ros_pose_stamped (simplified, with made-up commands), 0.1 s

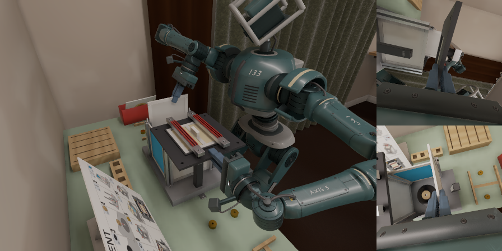R 377 -105 251, 51 -1 -86, -1 -100 1, 4. L 417 239 230, 0 -100 0, 0 0 100, 8. Base. Camera 697 615 626, -40 -74 -54, -88 47 0
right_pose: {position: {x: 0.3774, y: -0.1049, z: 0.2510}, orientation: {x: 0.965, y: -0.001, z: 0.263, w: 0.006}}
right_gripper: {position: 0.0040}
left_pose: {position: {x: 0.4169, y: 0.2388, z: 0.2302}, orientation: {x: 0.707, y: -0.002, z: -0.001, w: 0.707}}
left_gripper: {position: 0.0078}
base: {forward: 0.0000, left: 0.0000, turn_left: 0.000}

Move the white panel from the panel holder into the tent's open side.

right_pose: {position: {x: 0.3766, y: -0.1055, z: 0.2080}, orientation: {x: 0.965, y: -0.001, z: 0.262, w: 0.006}}
right_gripper: {position: 0.0000}
left_pose: {position: {x: 0.4169, y: 0.2388, z: 0.2318}, orientation: {x: 0.701, y: -0.002, z: -0.001, w: 0.713}}
left_gripper: {position: 0.0000}
base: {forward: -0.0002, left: 0.0000, turn_left: 0.000}
